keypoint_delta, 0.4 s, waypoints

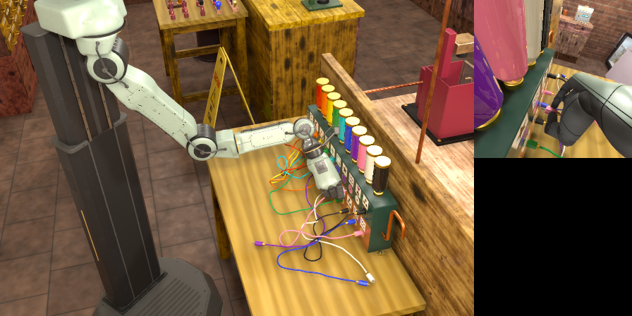R 278 1195 1323, 36 92 14, 12 10 -99, 3, tips 22 40 129, 25 69 131, 8 54 75, -14 52 67. Base. Camera 1331, -4 61 79, 100 6 0

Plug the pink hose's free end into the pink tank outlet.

R509503505511497493508496501t502510496i502490494m500500500r500500500 B500500500
